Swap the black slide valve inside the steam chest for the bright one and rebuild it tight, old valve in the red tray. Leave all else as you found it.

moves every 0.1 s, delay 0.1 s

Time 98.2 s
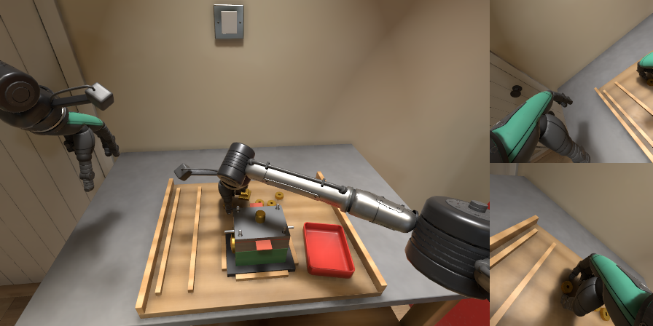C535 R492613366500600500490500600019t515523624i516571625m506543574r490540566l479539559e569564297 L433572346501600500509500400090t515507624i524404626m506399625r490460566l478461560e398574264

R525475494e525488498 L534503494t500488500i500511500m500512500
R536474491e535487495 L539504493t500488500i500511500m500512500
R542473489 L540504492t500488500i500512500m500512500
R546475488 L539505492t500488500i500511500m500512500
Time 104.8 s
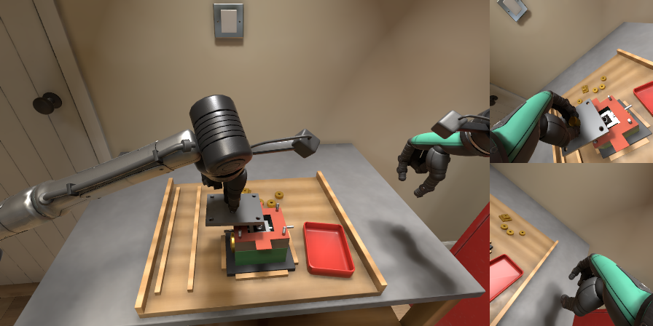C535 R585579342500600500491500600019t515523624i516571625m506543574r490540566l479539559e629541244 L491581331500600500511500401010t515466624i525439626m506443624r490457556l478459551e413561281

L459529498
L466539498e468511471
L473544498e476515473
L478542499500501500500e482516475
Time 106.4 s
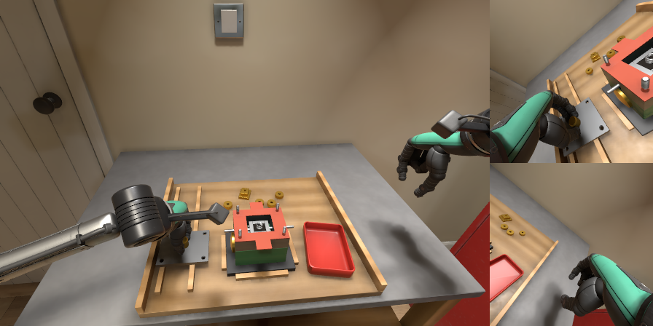C535 R585578342500600500491500600019t515523624i516571625m506543574r490540566l479539559e629541244 L469610331500600500510500400015t515469625i525436626m506441624r490457556l478459551e396570264

Lt500510500i499491499m500487501r500501502l501502503
Lr500502506l501502505
Li499496500r500501504
Lr500503504
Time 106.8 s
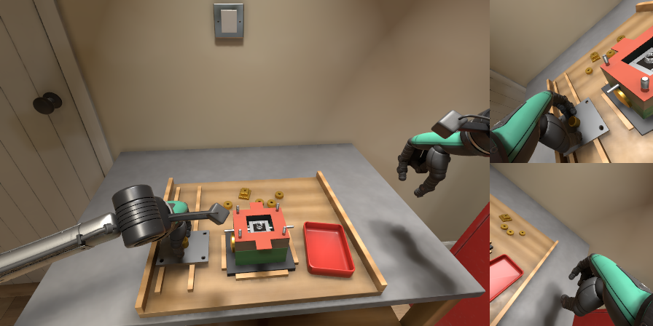C535 R585578342500600500491500600019t515523624i516571625m506543574r490540566l479539559e629541244 L469610331500600500510500400035t515478625i524427625m506428625r490459561l479461555e396570264

Lr500502503l500500502
Lr500501503
L500499500r500500502l500500502
L500498500r500500502l500500502
Lr500499502
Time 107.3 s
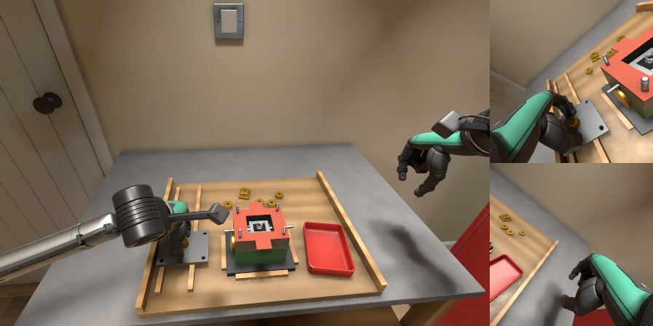C535 R585578342500600500491500600019t515523624i516571625m506543574r490540566l479539559e629541244 L469610331500600500510500400036t515479625i524428625m506428625r490461564l478461558e396570264

hold
hold
L500491500
L500483500
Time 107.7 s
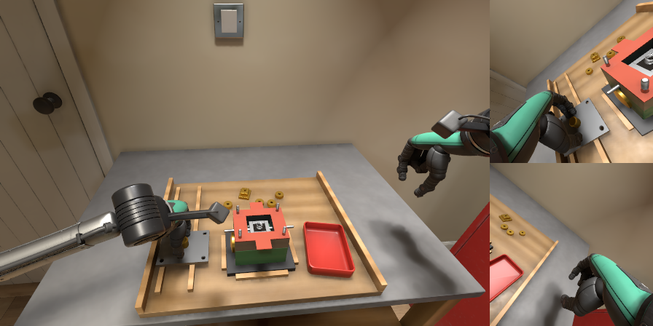C535 R585578342500600500491500600019t515523624i516571625m506543574r490540566l479539559e629541244 L469608331500600500510500400036t515479625i524428625m506428625r490460566l478461559e396570265

L500479500
L500482500
L500489500
hold
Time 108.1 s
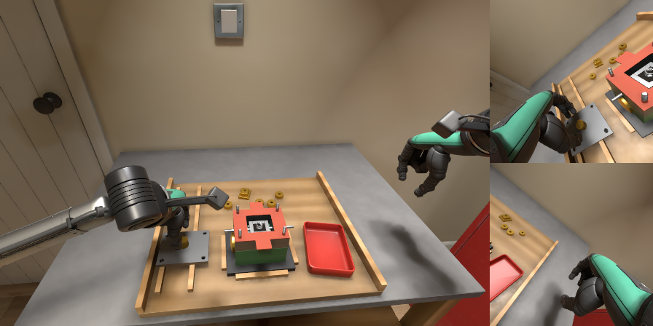C535 R585578342500600500491500600019t515523624i516571625m506543574r490540566l479539559e629541244 L469602331500600500510500400036t515479625i524428625m506428625r490460566l478461559e396568266

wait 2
Lt500501500i500497500
Lt500514501i500482499m500490500r500501505l501500502
Lt499535497i499465494m500473498r498491529l501500517
Lt499548488i498456488m499456491r496457547l497481540
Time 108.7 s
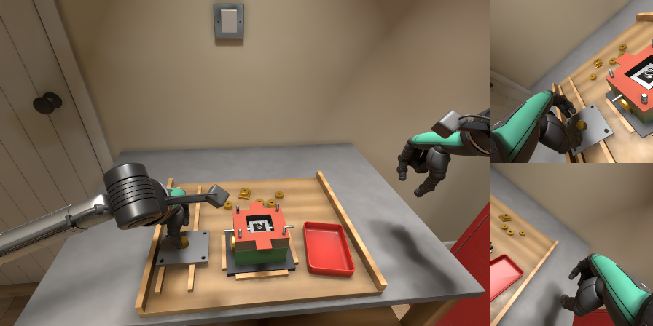C535 R585578342500600500491500600019t515523624i516571625m506543574r490540566l479539559e629541244 L469601331500600500510500400043t515482625i524422625m506426625r490460567l479461560e396568266

Lt499541483i497464485m498455484r496422535l492439538
Lt499524485i498477487m498470486r498422509l490419509
Lt501509491m499485490r501457494l493436483
Lt501504495m499495496r502482492l499474484
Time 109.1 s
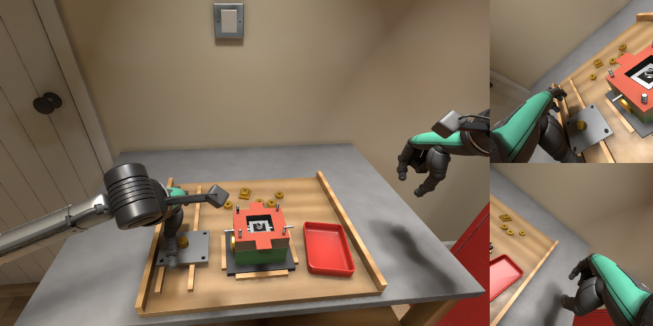C535 R585578342500600500491500600019t515523624i516571625m506543574r490540566l479539559e629541244 L469601331500600500510500400096t514534609i521373609m504373610r486381611l470391599e396568266

Lt501502498r501492495l501493493
L506494500t500496504i500506504m500504504r500502503l502503503
L517484500501501500500i500506505r500504504
L530474500502503500500t500496504m500505504
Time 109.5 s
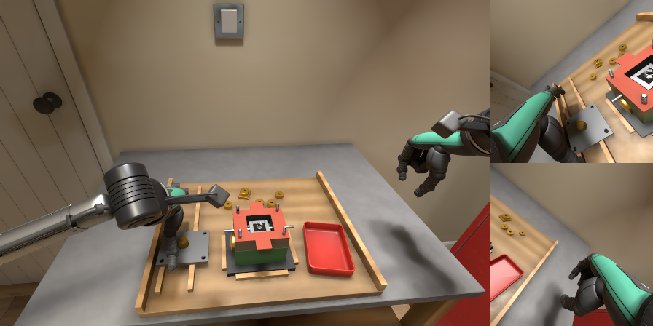C535 R585578342500600500491500600019t515523624i516571625m506543574r490540566l479539559e629541244 L471600331500600500510500400096t515534609i521374610m504372610r487374608l471381590e399568268

L540468500502504500500t500496503i500504503m500505504r500503503e528490528
L547468500503505500500i500503503m500505504l500499499
L550471500503506500500t500497502m500503503
L553479500503506500500t501500500i500501500m500500499
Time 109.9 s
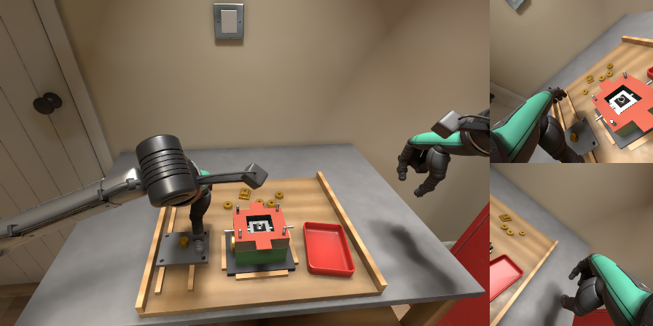C535 R585579342500600500491500600019t515523624i516571625m506543574r490540566l479539559e629541244 L488588331500600504504504400096t515529613i521378614m504378615r488378612l472383593e412564280

L555488500503506500500t500494504i500504502m500502501
L549501499503505500500t500499501i500501500m500499500e537497515
L536512499503504500500t500496502i500503502m500502501e525501508
L520514499t500490505i500506503m500504502
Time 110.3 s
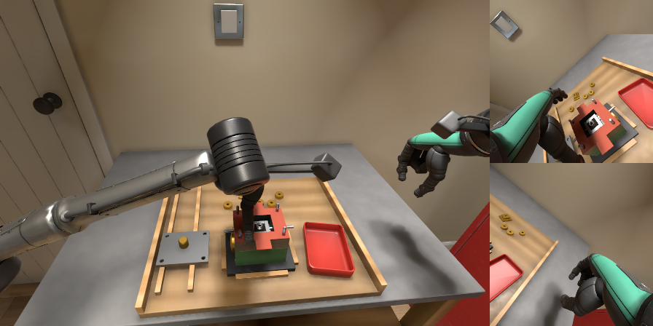C535 R585579342500600500491500600019t515523624i516571625m506543574r490540566l479539559e628541244 L509585331500600507496507400096t515526615i521381615m504379616r488378612l472383592e427563287

L507509500t500502499i500498499m500500501
Lm500498500
hold
Lt500502498
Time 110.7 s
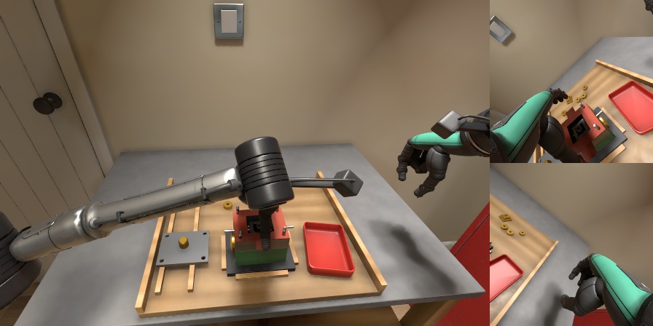C535 R585578342500600500491500600019t515523624i516571625m506543574r490540566l479539559e629541244 L512588331500600509495509401096t515526615i521380615m504379617r488378612l472383592e429564287

L500504500
L500512500
L500519500
L500521500
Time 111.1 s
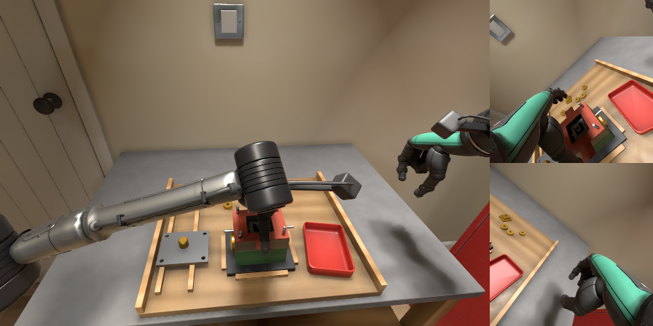C535 R585579342500600500491500600019t515523624i516571625m506543574r490540566l479539559e628541244 L512590331500600509495509401096t514526614i521379615m504379616r488378612l472383592e428565286

L500519500
L500516500
L500510500
hold
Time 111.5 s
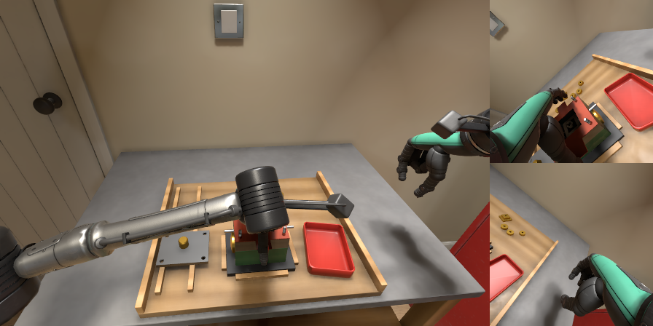C535 R585579342500600500491500600019t515523624i516571625m506543574r490540566l479539559e629541244 L512599332500600509495509401096t514527614i521379615m504379616r488378612l472383592e428569285

hold
Lt501498502i500502502m500504502r500504502l500503503
Lt501492505i500508506m500510506r500510506l500508507
Lt501489507i500512508m500513508r500513508l500512509
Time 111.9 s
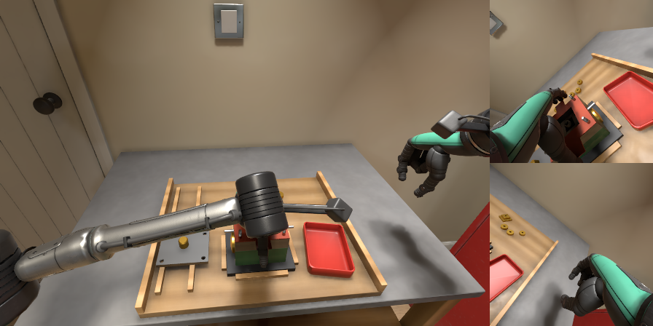C535 R585579342500600500491500600019t515523624i516571625m506543574r490540566l479539559e629541244 L512599332500600509495509401096t515526615i521380616m504381617r488380614l472385594e428569285

Lt500490506i500513508m500512507r500511507l500511508
Lt500497502i500502501m500500499r500501500l500502502
Lt500498500i500500499m500501498r500503501
Lt501493501i500500498m500502498
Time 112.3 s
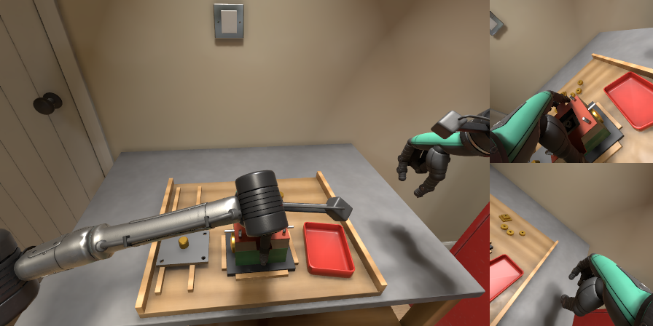C535 R585579342500600500491500600019t515523624i516571625m506543574r490540566l479539559e629541244 L512599332500600509495509401096t514521619i521392623m504385622r487387618l472395602e428569285

Lt501493501i500501498m500504500r500502501
Lt501493502i500506501m500510504r500503501l500499500
Lt500491503i500506503m500511505r500504501l500503502
Lt499493502m500511504
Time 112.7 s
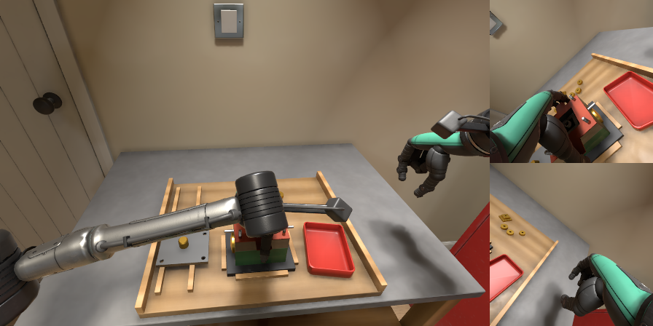C535 R585579342500600500491500600019t515523624i516571625m506543574r490540566l479539559e629541244 L512599332500600509495509401096t516515620i521396623m504386622r487387619l472394601e428569285

Lt499490503i500506503m501513504l500505503
Lt498490503r501505502
hold
Lt498490503
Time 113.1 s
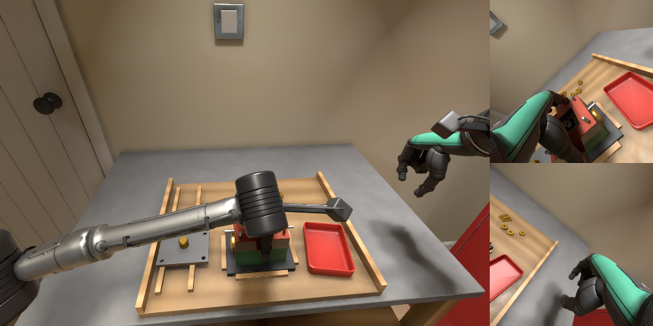C535 R585579342500600500491500600019t515523624i516571625m506543574r490540566l479539559e629541244 L512599332500600509495509401096t515516621i521398625m504386623r487387619l472400605e428569285

hold
L500499500
L500497500
L500495500
L500494500
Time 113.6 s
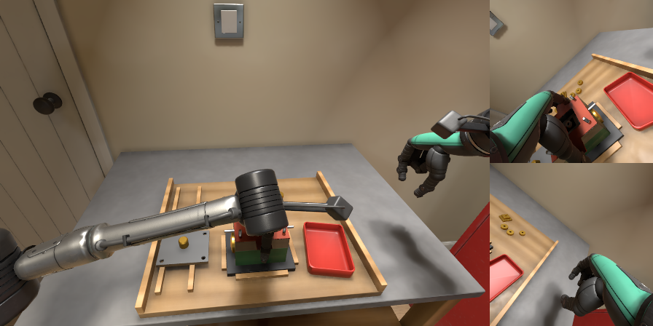C535 R585579342500600500491500600019t515523624i516571625m506543574r490540566l479539559e629541244 L512598331500600509495509401096t516516621i521398625m504386623r487387619l472400605e428569285

Lt497489502m501512502r501506502
hold
L500499500
hold
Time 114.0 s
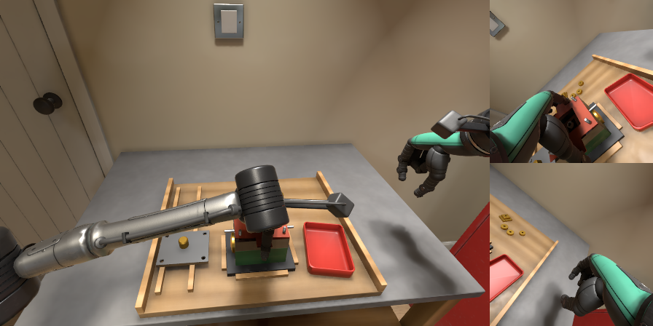C535 R585578342500600500491500600019t515523624i516571625m506543574r490540566l479539559e629541244 L512597332500600509495509401096t516515622i521398625m504385623r488386618l472400605e428569285

Lt496491502i500506502
hold
L500499500500500498500
L499498499499500495500
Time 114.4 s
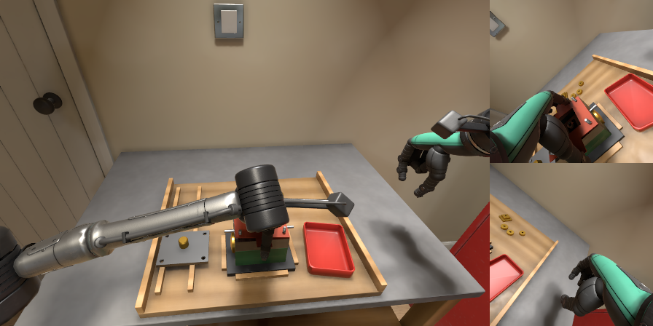C535 R585579342500600500491500600019t515523624i516571625m506543574r490540566l479539559e628541244 L512597332501600509495509401096t515516621i521398626m504386623r488387619l472400605e428569285

L498495498499500494500
L499492499499500495500e493498498
L499490499500500497500t496491502m501511503e495495500
L499488499
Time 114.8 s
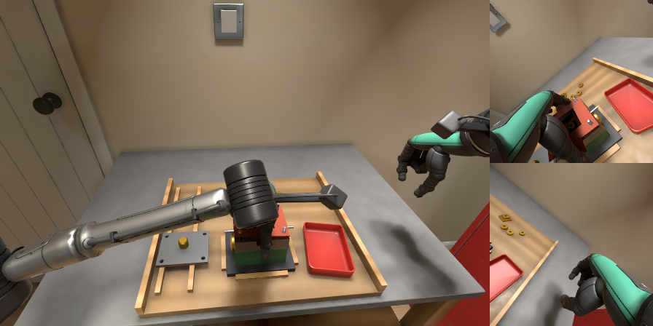C535 R585579342500600500491500600019t515523624i516571625m506543574r490540566l479539559e629541244 L512594331508599508495508400096t515516621i521399626m504386623r488386619l472400605e425569284

L500489499500500499500m501513503r500507502
L500489500
L500491500
hold
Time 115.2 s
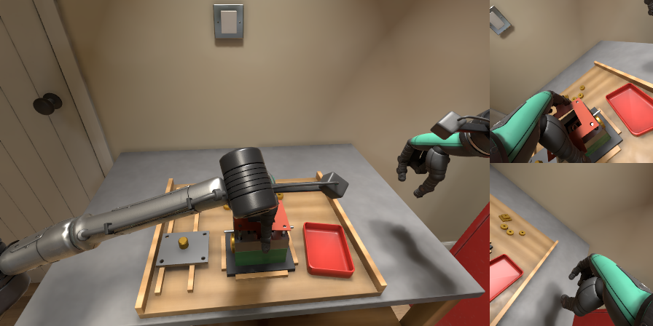C535 R585579342500600500491500600019t515523624i516571625m506543574r490540566l479539559e629541244 L512590331509599507496508400096t515516621i521399626m504386624r488387618l472400605e425567285

hold
Lt496490502m501512502
hold
L498494499
L494483499
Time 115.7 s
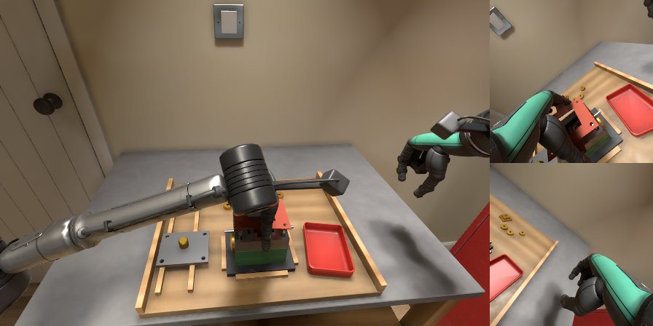C535 R585579342500600500491500600019t515523624i516571625m506543574r490540566l479539559e628541244 L512590331509599507495508400096t515516621i521399626m504386624r488387618l472400605e425567285

L482479498
L466484497501500499500
L453491495501500498500m502511502
L448495494500500497500e452499474
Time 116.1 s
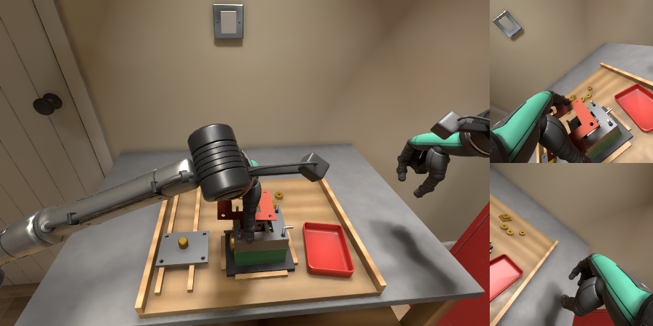C535 R585579342499600500491500600019t515523624i516571625m506543574r490540566l479539559e628541244 L500583330510599509495509401096t515516621i521399626m504386623r488387618l472400605e414566281

L448496494500500497500e452496470
L448497494500500498500
L448496494500500498500
L448496494500500498500
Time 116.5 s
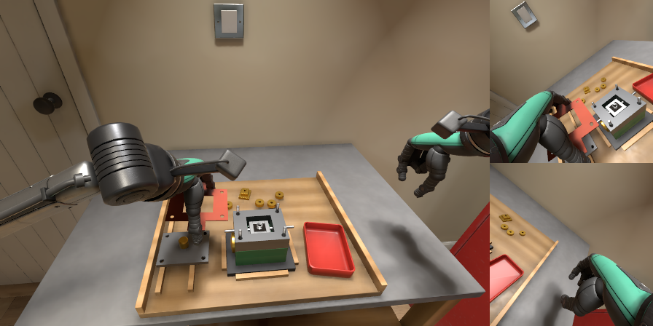C535 R585579342499600500491500600019t515523624i516571625m506543574r490540566l479539559e629541244 L478581328514599509496510401096t515516621i521399626m505385623r488386618l472400605e395564266

L448497495500499498500
L448497495500499498500
L449496495501500498500
L450496494501500498500t497491502m501511502r501508503
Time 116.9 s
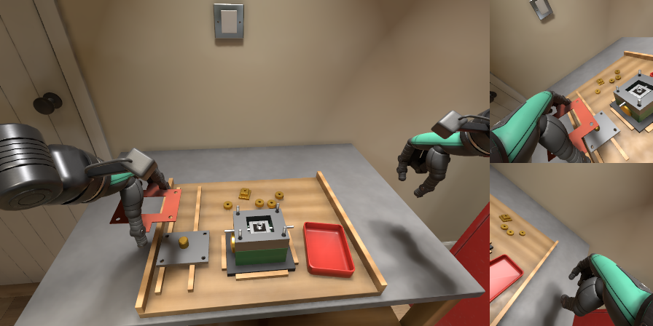C535 R585579342500600500491500600019t515523624i516571625m506543574r490540566l479539559e629541244 L457580326517598510497511401096t515516621i521399626m505385623r488386618l472400605e381558247

L457497495500500498500
L468498496
L481499498500499499500
L492499500r500509503
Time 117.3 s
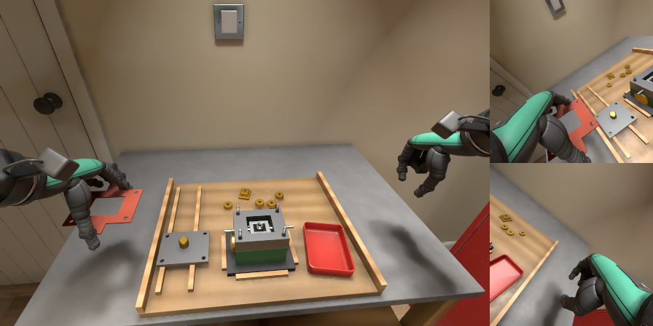C535 R585578342500600500491500600019t515523624i516571625m506543574r490540566l479539559e629541244 L443579324520597511497511401096t515516621i521399626m505385623r488386618l472400605e375550233

L498499500500500500500
hold
L500500500
Rt500499500i500502500m500500501
Rt500492502i501510502m499501512
Rt500479502i502520502m498511532
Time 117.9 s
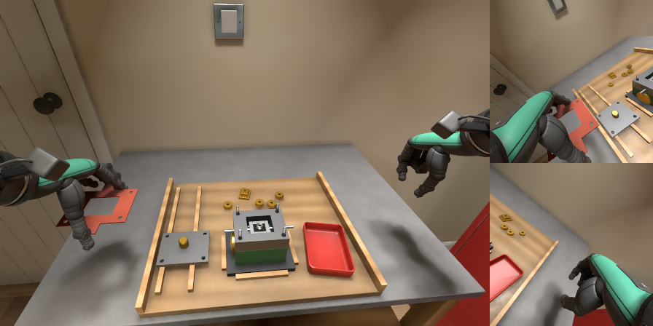C535 R585579342500600500491500600020t515522624i516572626m506543575r490540566l479539559e629541244 L443579324520597511497511401096t516516621i521399626m505385623r488387619l472400605e375550232

Rt500471499i505528499m498539546
Rt500474497i506524497m501561536
Ri506514497m502544518
Rm502527502
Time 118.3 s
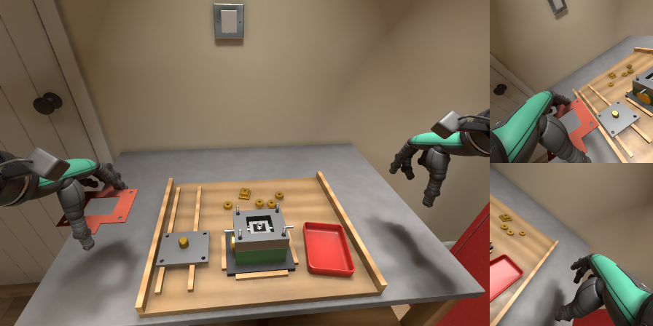C535 R585579342500600500491500600090t515491624i521603625m505591626r490540566l479539559e629541244 L443579324520597511497511401096t516516621i521399626m505385623r488387619l472400605e375550232

hold
hold
hold
R488501498t500502501i500498501m500498500
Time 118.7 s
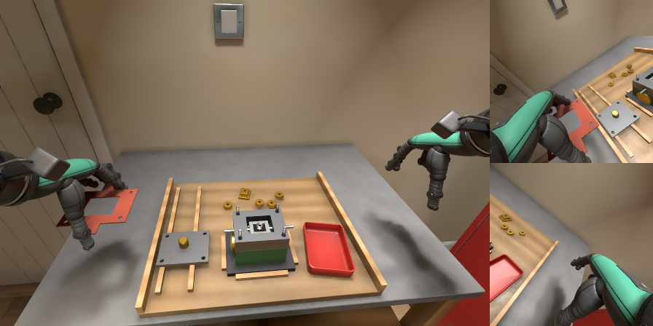C535 R585579342500600500491500600096t515488623i524606624m506606625r490540566l479539559e629541244 L443579324520597511497511401096t516516621i521399626m505385623r488387619l472400605e375550232

R475502496
R461503495
R454504494
R449504493
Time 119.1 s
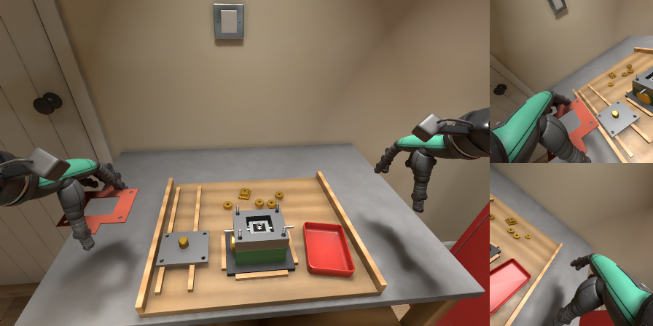C535 R576579341500600500491500600096t515490624i524604625m506604625r490540566l479539559e628543248 L443579324520597511497511401096t516516621i521399626m505385623r488387619l472400605e375550232

R449504493
R449504493e485509533
R449505493e482508535
R449504493
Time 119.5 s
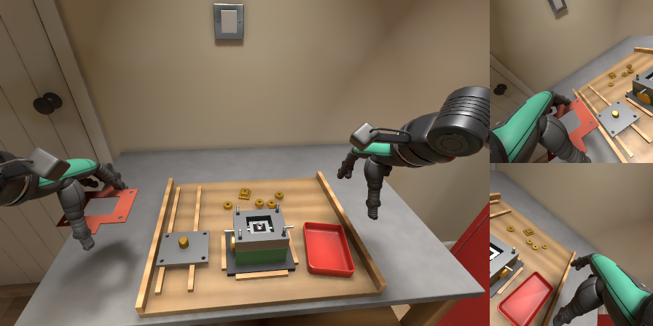C535 R552582338500600500491500600096t515490624i524604625m506604625r490540566l479539559e621548264 L443579324519598511497511401096t516516621i521399626m505385623r488387619l472400605e375550232

R449505493
R449504493
R449505493
R450505493 Li501505502m500511502
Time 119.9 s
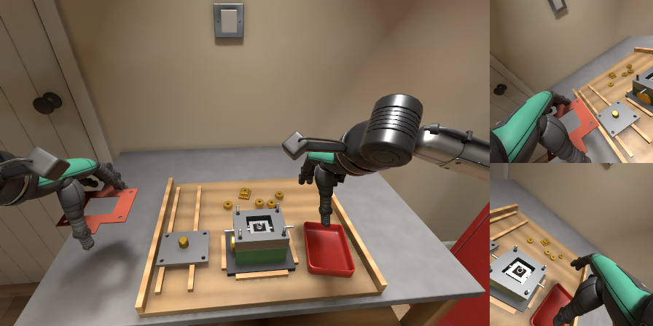C535 R534583335500600500491500600096t515490624i524604625m506604625r490540566l479539559e613551275 L443579324520598511497511401096t516516621i521399626m505385623r488387619l472400605e375550232

R452506493e464505530
R460506494
R470505496
R484504497
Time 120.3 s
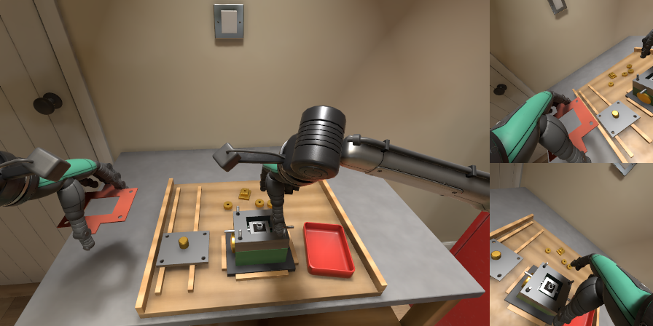C535 R513586332500600500491500600096t515490624i524604625m506604625r490540566l479539559e596555289 L443579324520597511497511401096t516516621i521400626m504385623r488387619l472400605e375550232

hold
hold
hold
hold
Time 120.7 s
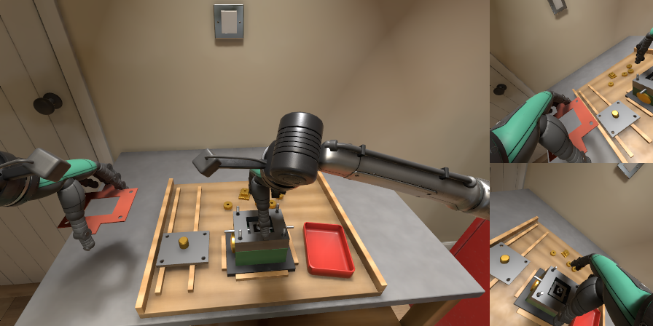C535 R510587332500600500491500600096t515490624i524604625m506604625r490540566l479539559e595555290 L443579324520597511497511401096t516516621i521400626m504385623r488387619l472400605e375550232

hold
R500509500
R500518500
R500524500
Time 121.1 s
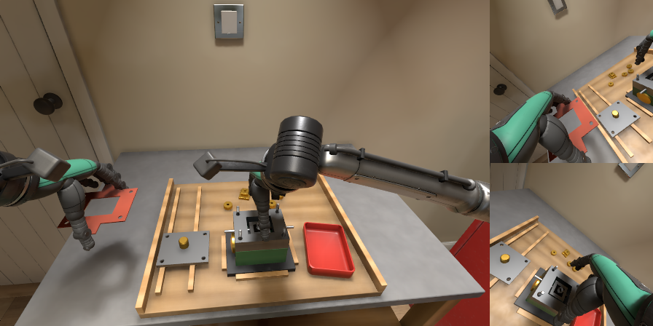C535 R510590332500600500490500600096t515490624i524604625m506604625r490540566l479539559e595557289 L443579324520597511497511401096t516516621i521400626m504385623r488387619l472400605e375550232

R500523500
R500519500
R500514500
R501508499
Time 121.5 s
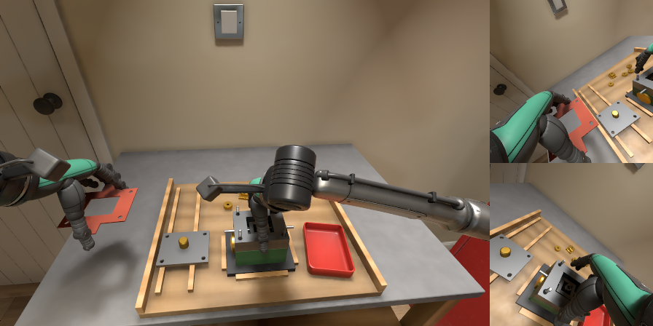C535 R510599332500600500490500600096t515490624i524604625m506604625r490540566l479539559e596560288 L443579324520597511497511401096t516516621i521400626m504385623r488387619l472400605e375550232

hold
R500499500
Rt500504501i500497501m500497500
Rt500510501i500491501m500492500
Rt500513500i500489500m500488500
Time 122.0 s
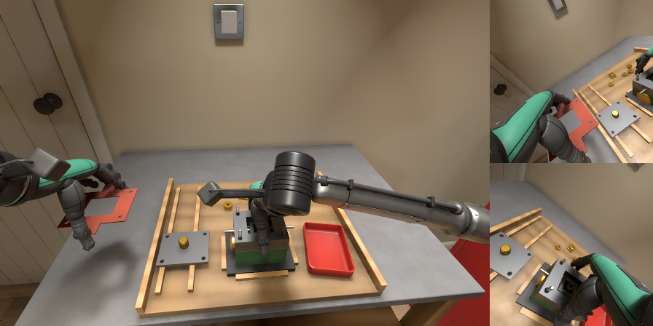C535 R510599332500600500491500600095t515492624i524602626m506602625r490540566l479539559e596561288 L443579324520597511497511401096t516516621i521400626m504385623r488387619l472400605e375550232

Ri500491499m500488500
R500500500t501494499i500492499m500490500
Rt500506502i500495501m500494500r500500499l500500499
Rt501527503i499489502m500487499r500500497l501500497
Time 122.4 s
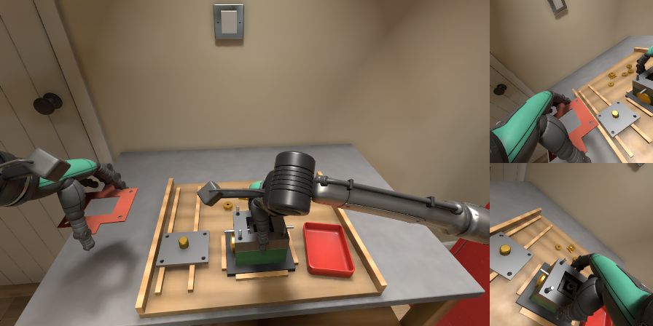C535 R510599332500600500491500600080t515496625i524591625m506591625r490540566l479539559e596561288 L443579324520597511497511401096t516516621i521400626m504385623r488387619l472400605e375550232

Rt502545499i499482501m500481497
Rt502541498i499481500r500500497l501501497
Rt502539497i499478499m500478496r500500497l501500498
Rm499477496l500500498 Li499505501m501511502r501510503
